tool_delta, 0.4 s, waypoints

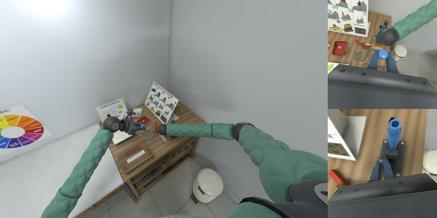R 73 883 658, 36 78 52, 83 0 -56, 10. L -137 628 500, 66 62 42, 54 0 -84, 21. Base. Camera 929, 0 68 73, 100 0 0

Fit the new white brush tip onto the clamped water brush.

R549502442501500499497 L500500500500500500491 B500500500
